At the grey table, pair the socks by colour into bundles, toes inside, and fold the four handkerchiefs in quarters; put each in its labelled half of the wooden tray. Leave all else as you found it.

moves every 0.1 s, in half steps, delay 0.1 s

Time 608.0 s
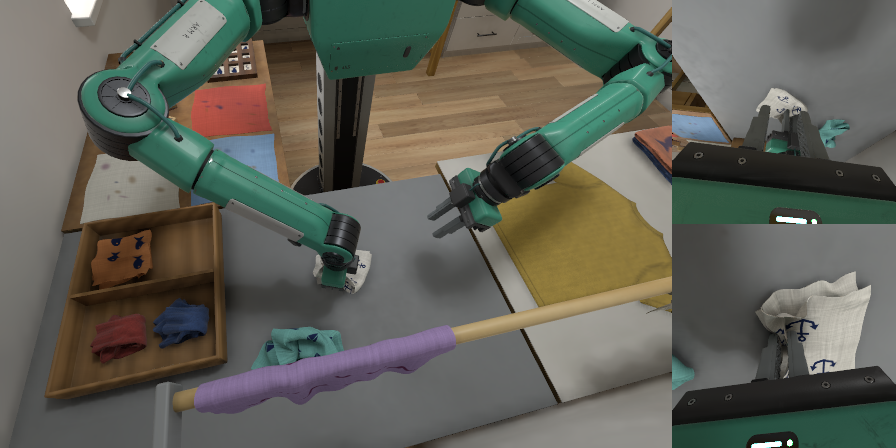C558 R508680322501600505517495598009e430577342 L558642335453588496510501400033e657589395

hold
hold
R499500502500500500495
R499500502500500500495
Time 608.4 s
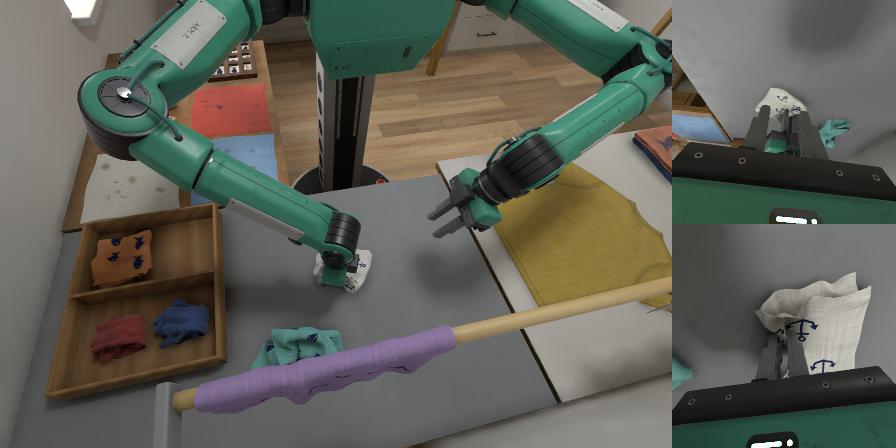C558 R508680322501600505517495598009e429577342 L558642335453588496510501400033e657589395

hold
R499500504
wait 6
R501482506496502502500
R502466508492502502500e501472498
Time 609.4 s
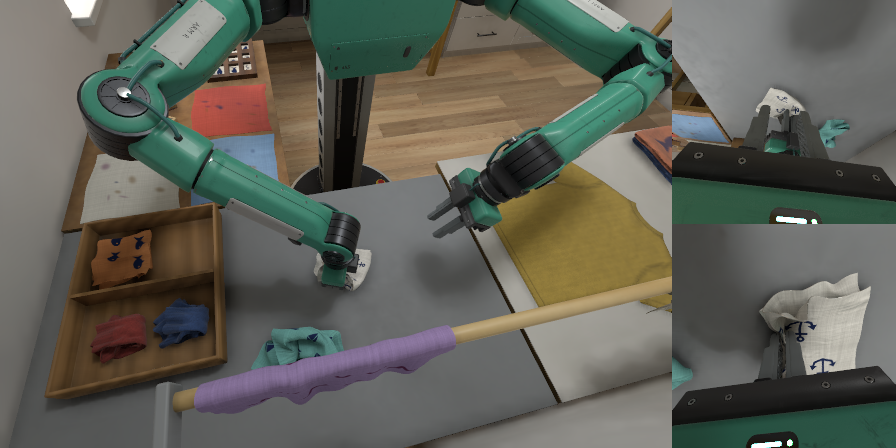C558 R508680322501600505517495598005e429577342 L558642335453588496510501400033e657589395

R503458509492500502500e498470499
R504458512
R504460515
R505462518
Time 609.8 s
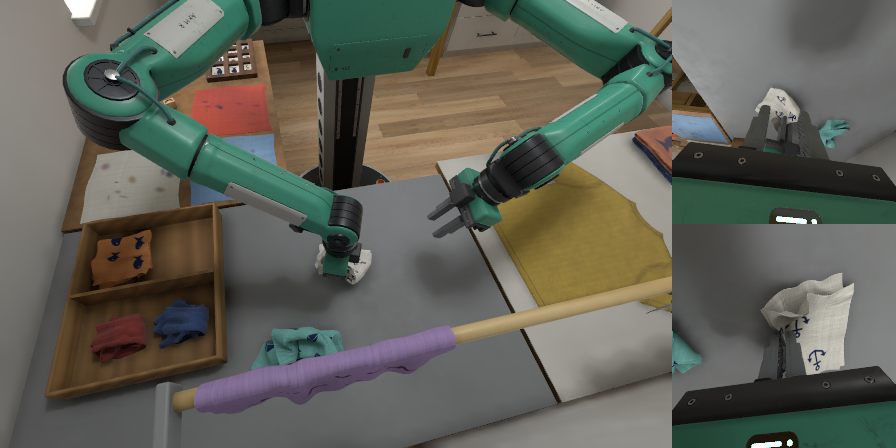C558 R508673324500600500518500598005e428571342 L558642335453588496510501400033e657589395

R504462519
R504464519
R502462518
R500462517
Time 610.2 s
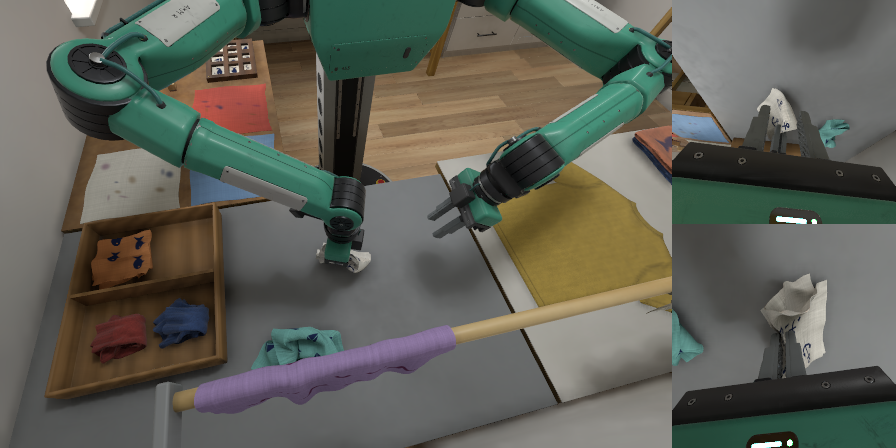C558 R509664328500600500518500598005e426567343 L558642335453588496510501400033e657589395

R498462513
R499460512
R498460513e491476506
R498460511e494474505
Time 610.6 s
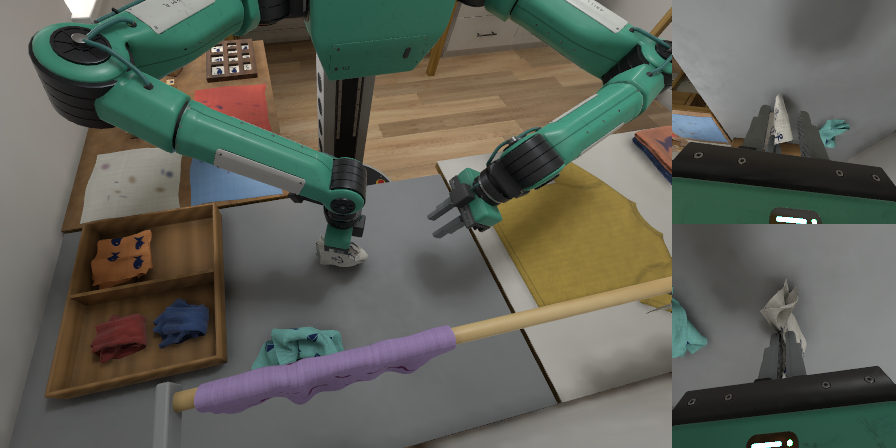C558 R509656330500600500518500598005e424563344 L558642335453588496510501400033e657589395

R498460511
R499460509
R498476506
hold
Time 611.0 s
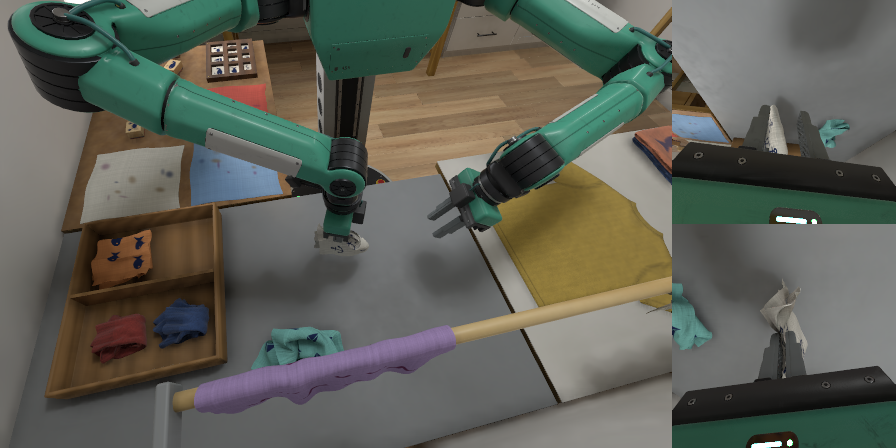C558 R508648332500600500517500598005e422558346 L558642335453588496510501400033e657589395

hold
hold
hold
hold
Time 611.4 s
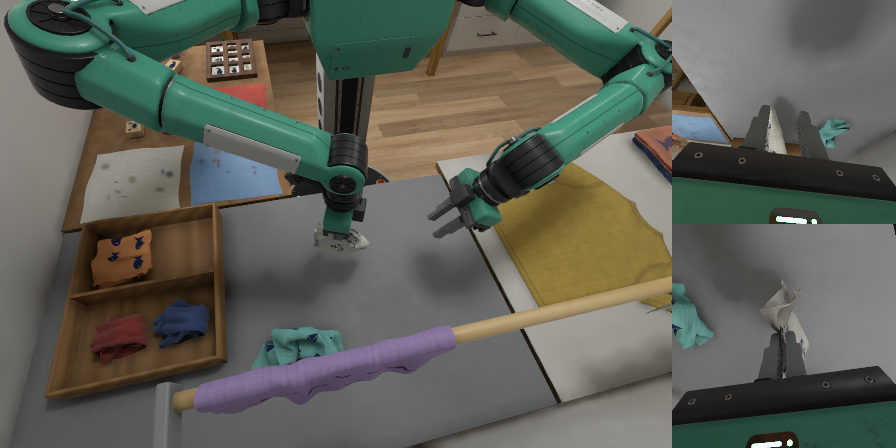C558 R508646333499600501517500598005e422558346 L558642335453588496510501400033e657589395

hold
hold
hold
hold
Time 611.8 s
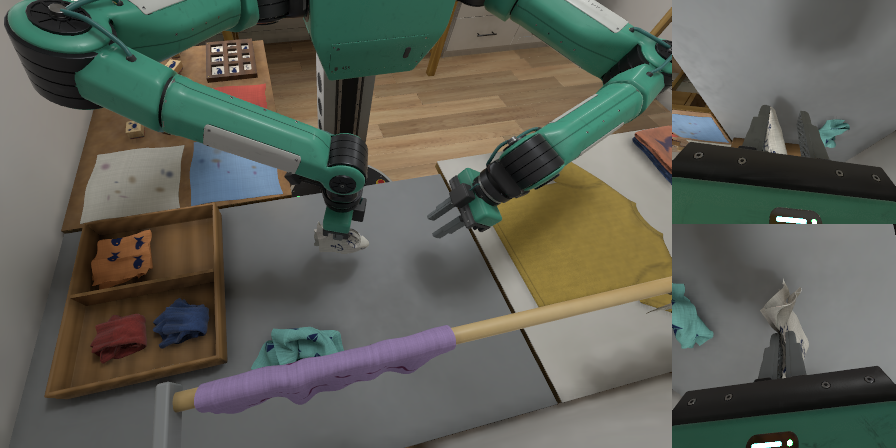C558 R508646333499600500517500598005e422558346 L558642335453588496510501400033e657589395

hold
hold
R479476505500498500500
R459456506500494500500
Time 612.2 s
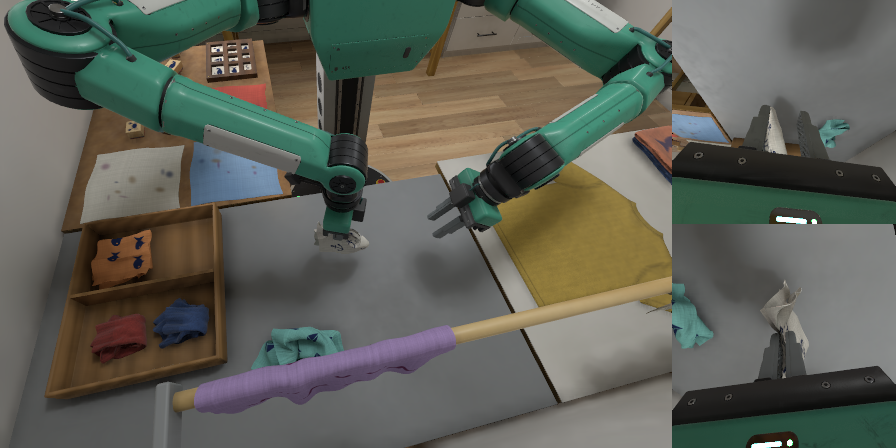C558 R508646333499600500517500598005e422558346 L558642335453588496510501400033e657589395

R450454509500492500500
R450460509500494500500
R448472508500494500500
R446482509500492500500
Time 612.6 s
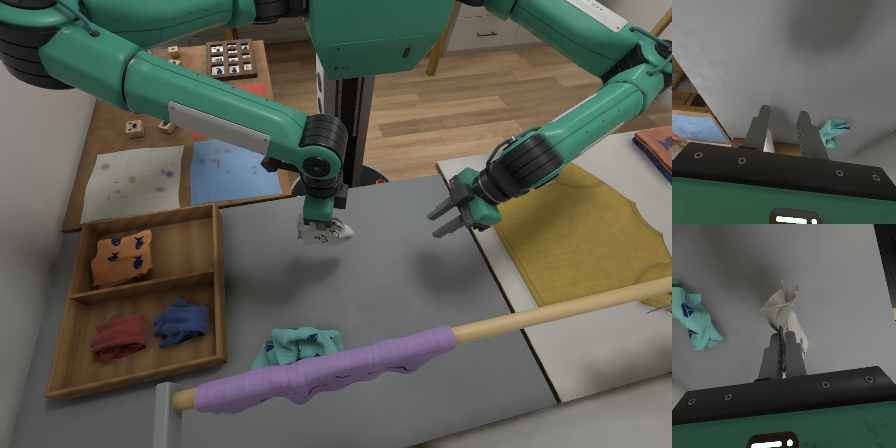C558 R498637334500600500513500599005e411555353 L558642335453588496510501400033e657589395

R443488509500492500500e458498537
R443490509500492500500
R442490511500492500500
R439492511499492502500
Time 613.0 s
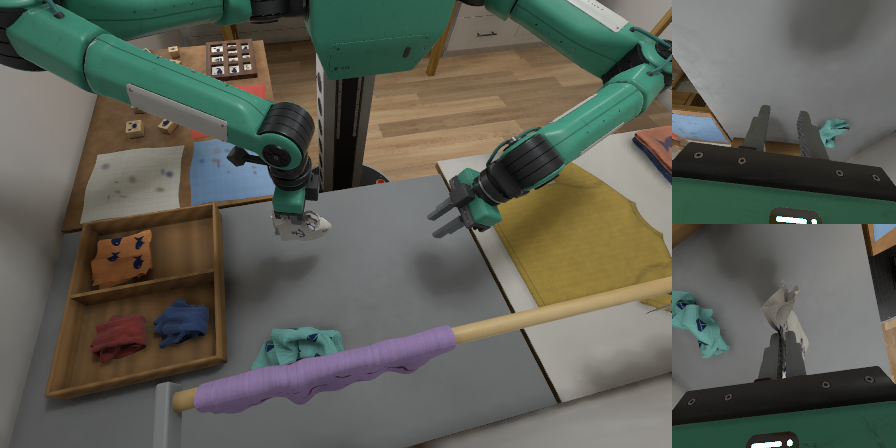C558 R485634335500600500507500600005e399555362 L558642335453588496510501400033e657589395

R438492513499492502500
R438492513502490501500
R436494512502490501500
R439494511500492500500
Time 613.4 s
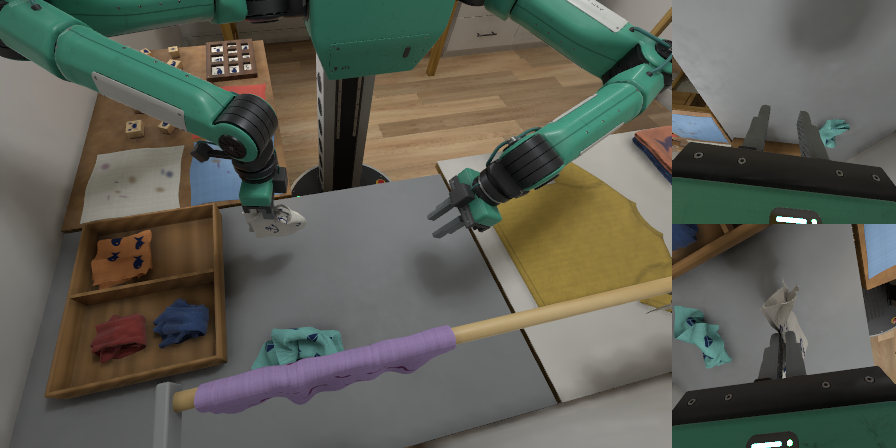C558 R473633336500600500501500600005e387559374 L558642335453588496510501400033e657589395

R438496513500492500500
R438496513500492500500
R438496513499492502500
R439498514499492502500
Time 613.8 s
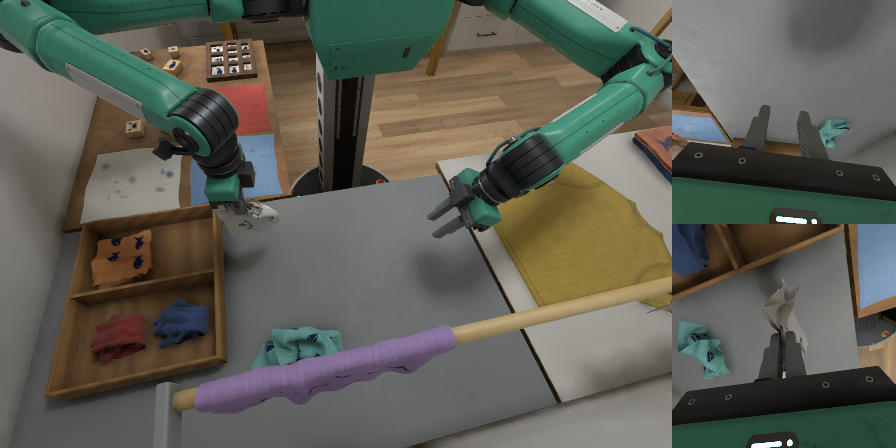C558 R458632338500600500494500600005e378564387 L558642335453588496510501400033e657589395

R438498516502492501500
R438498516502492501500
R438498516499492502500
R438498516499494502500
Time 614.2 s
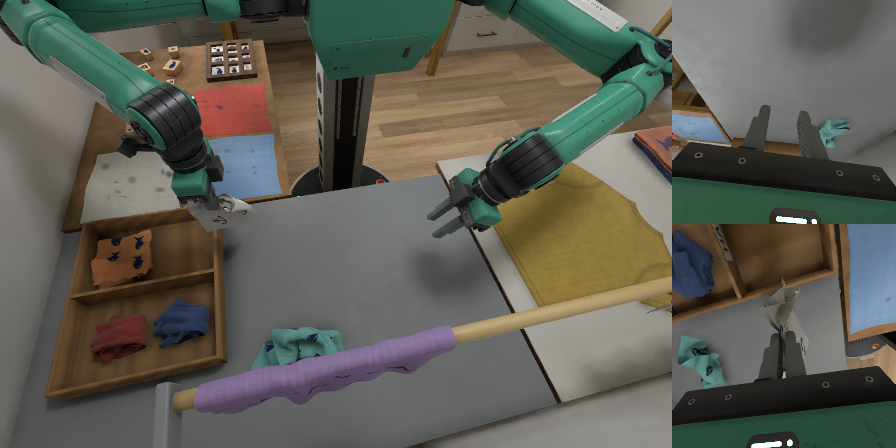C558 R442632341500600501487499599005e371570401 L558642335453588496510501400033e657589395

R438500516500494500500
R440500517500492500500
R441500518500494500500e493530553
R441502518500494500500e495534550
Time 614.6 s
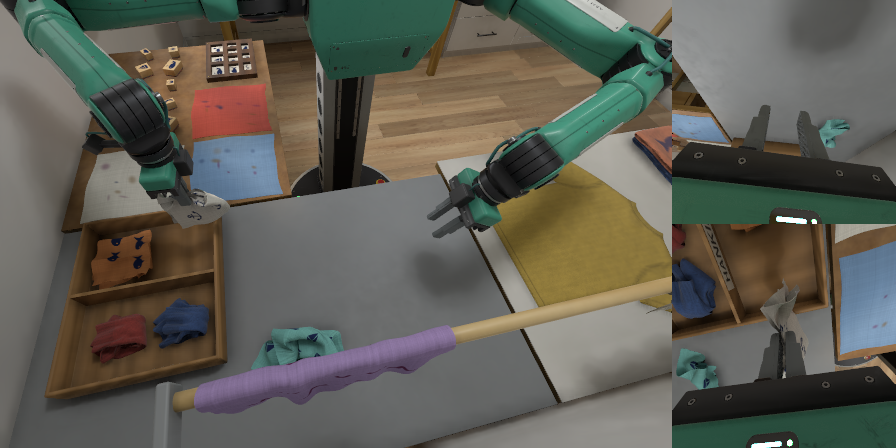C558 R428632344500600500482500598005e367576415 L558642335453588496510501400033e657589395

R445504520499494502500
R448510523501496503500
R454524522500496500500
R464540521
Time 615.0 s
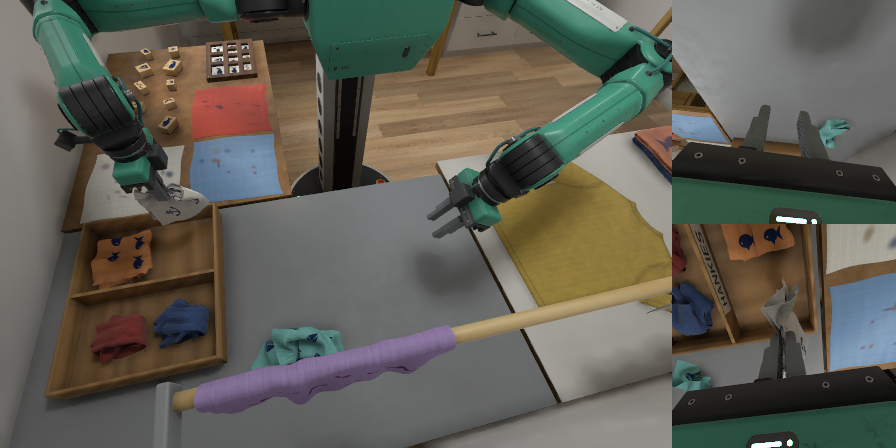C558 R417633347500600500478500598005e366583427 L558642335453588496510501400033e657589395

R480550518
R494552513e501502506
R501532506e501506498
Re501502496
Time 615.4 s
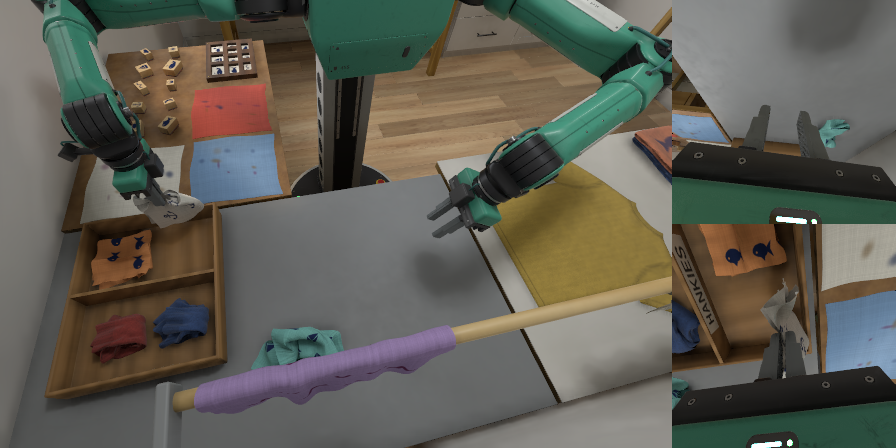C558 R410645351500600500477500597005e366585433 L558642335453588496510501400033e657589395

R501498503
hold
hold
hold
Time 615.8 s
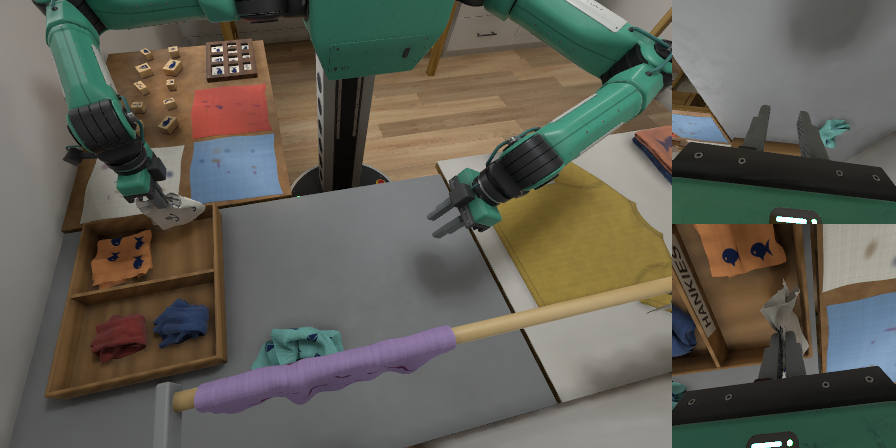C558 R410646351500600500477500597005e366585434 L558642335453588496510501400033e657589395

R503496502
hold
R503498502
hold
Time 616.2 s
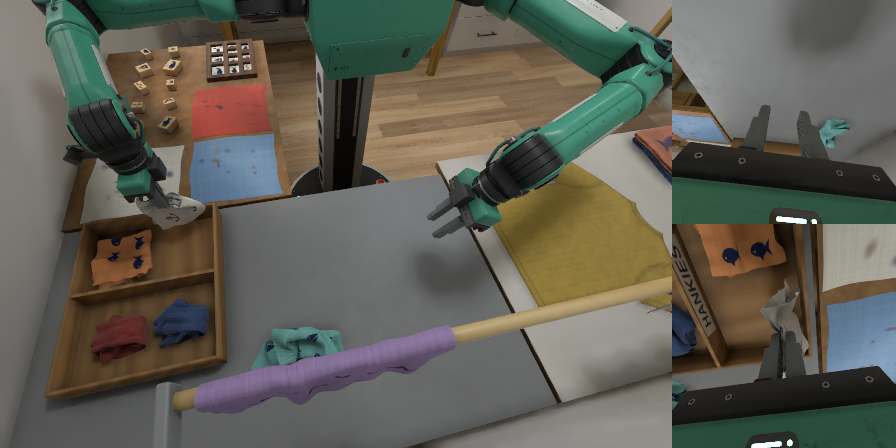C558 R410646351500600500477500597005e366585433 L558642335453588496510501400033e657589395

hold
hold
hold
hold
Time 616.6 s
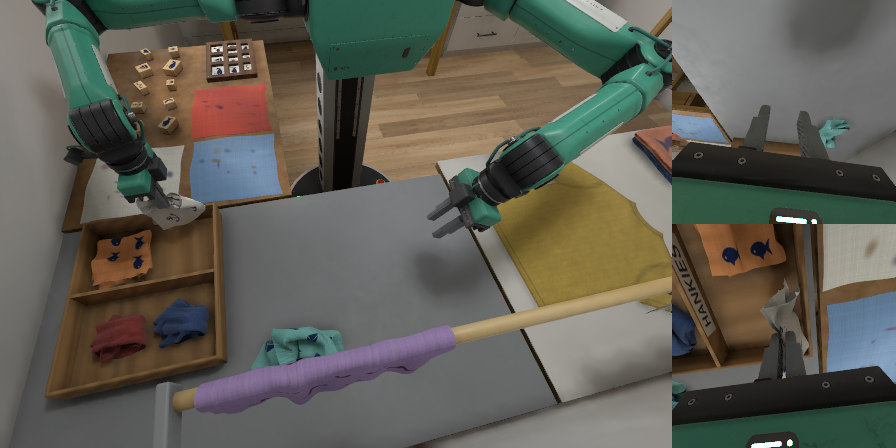C558 R410646351500600500477500597005e366585433 L558642335453588496510501400033e657589395

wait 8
R502500487
R501506474
R500518478
R501530491
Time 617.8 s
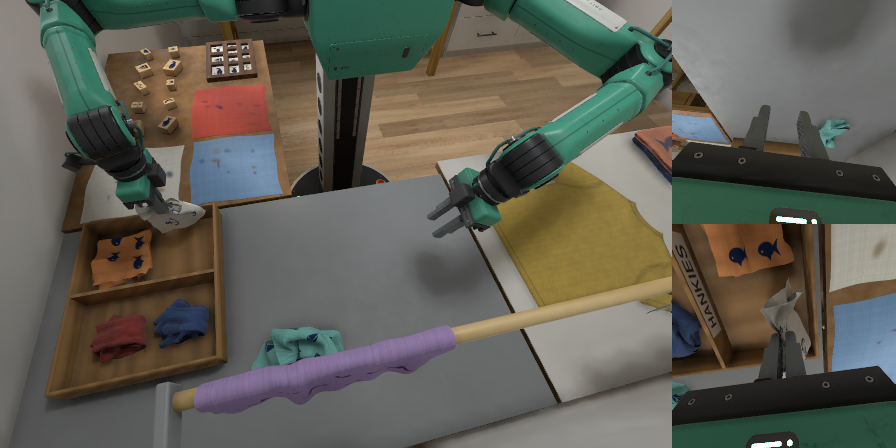C558 R410647347500600500477500597005e366583430 L558642335453588496510501400033e657589395

R501536498499500502500e500482478
R501536498e501478474
R503536492e502480470
R505534486e502482465
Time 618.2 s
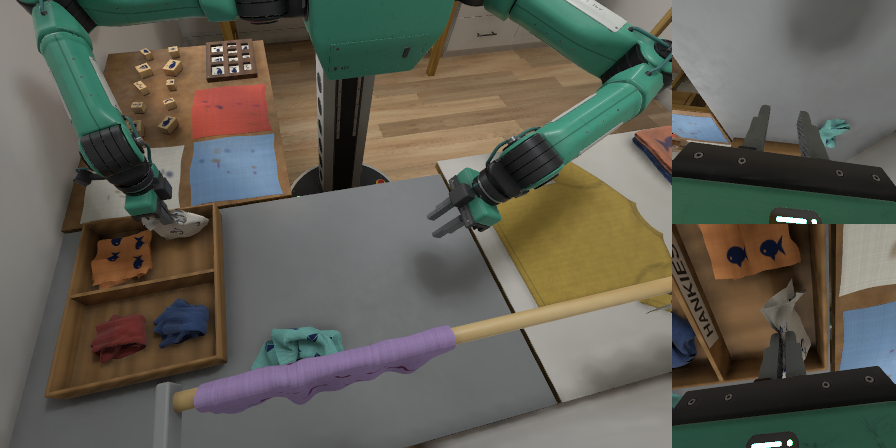C558 R410655346500600500477500597005e366580426 L558642335453588496510501400033e657589395

R505532482
R504528481
R505526479
R506526477
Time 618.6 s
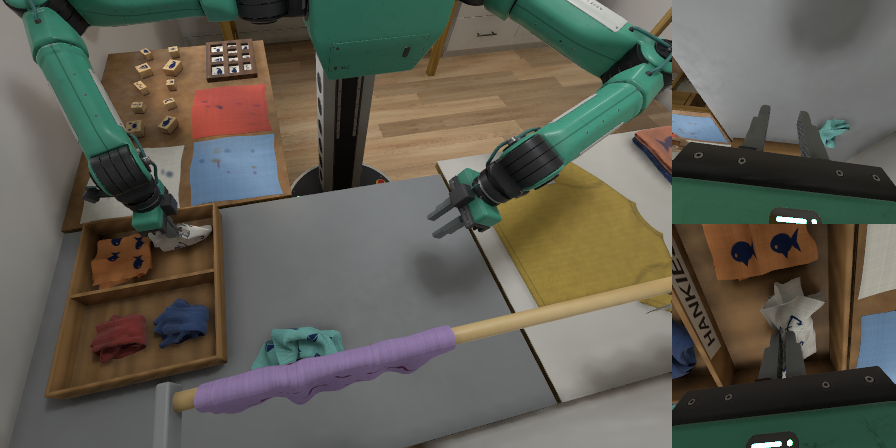C558 R411664341500600500477500597005e367577418 L558642335453588496510501400033e657589395

R507526476
R507526476
R507526476
R507524476
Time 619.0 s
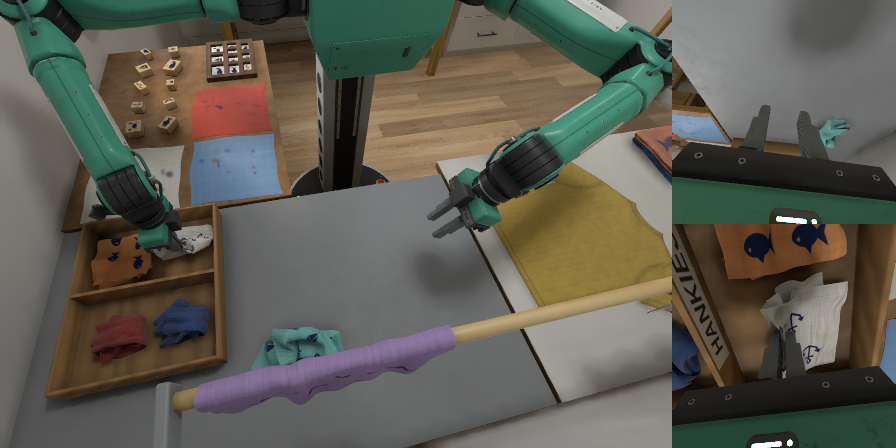C558 R412669336500600500477500597005e369575409 L558642335453588496510501400033e657589395

R506524477
R505524479e513506463
R504514488e509508477
Re504504491
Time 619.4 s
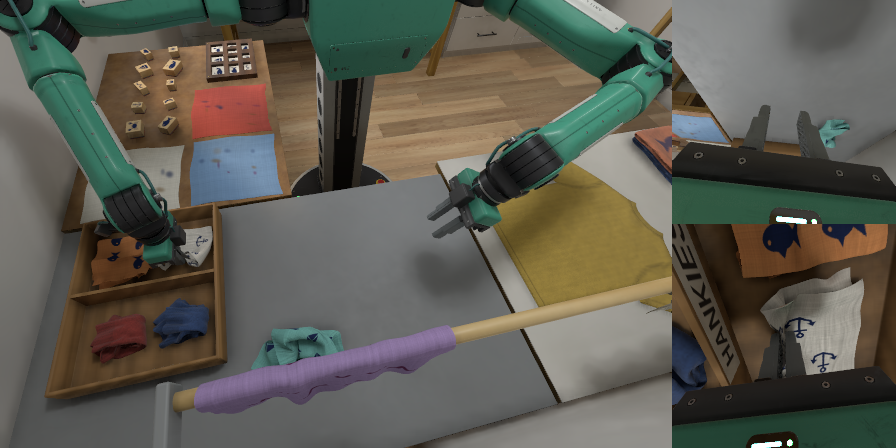C558 R414676330500600500477500597005e372574400 L558642335453588496510501400033e657589395

hold
hold
hold
R505498493500498500512
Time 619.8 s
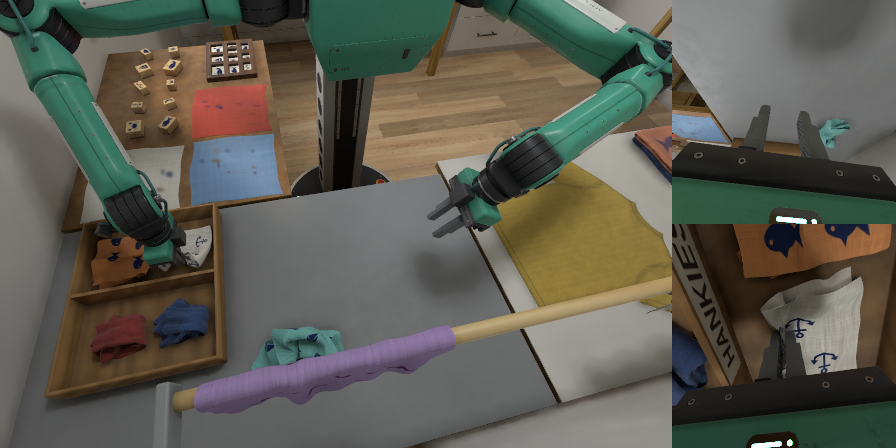C558 R414676330500600500477500597005e372575400 L558642335453588496510501400033e657589395

R505498486500498500528
R504496483
R506496485
R504496491
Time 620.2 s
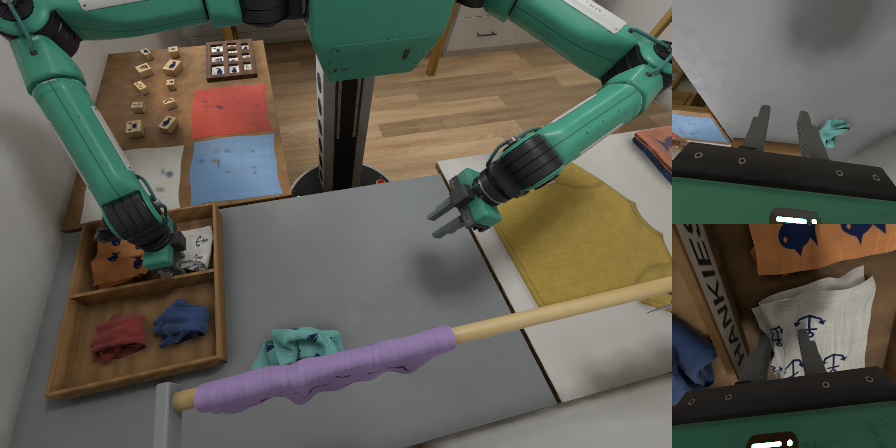C558 R415676326500600500476500597033e373575397 L558642335453588496510501400033e657589395

R501496498
hold
hold
hold
R503474499
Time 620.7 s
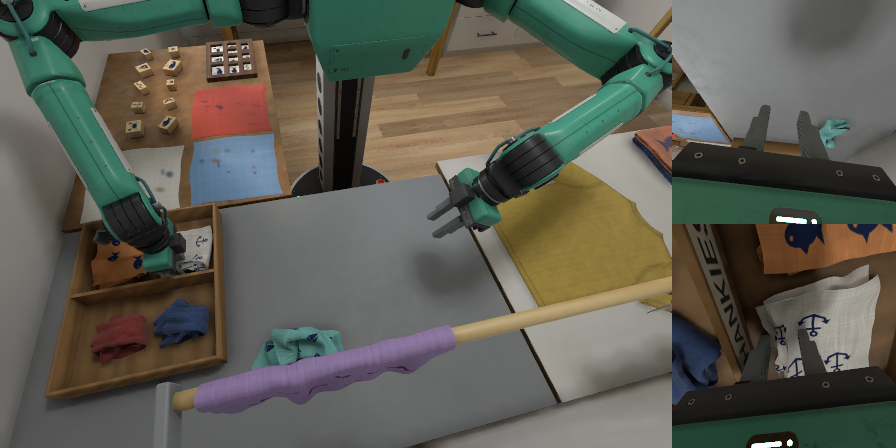C558 R415676326500600500476500597033e373574396 L558642335453588496510501400033e657589395

R504448498
R505440503502500494500
R504442508504500483500
R508442510505502479500
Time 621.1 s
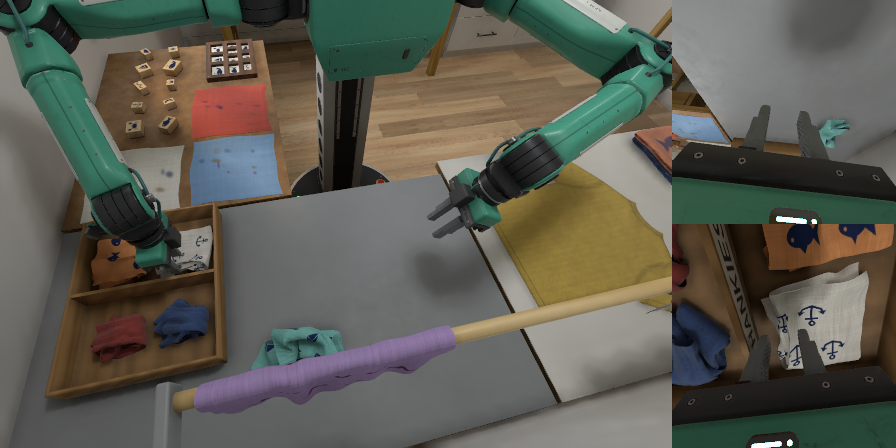C558 R415668325502600501476500597033e372574400 L558642335453588496510501400033e657589395

R510444510506502477500
R517444507505500479500
R523446506504500481500
R526448508504500481500
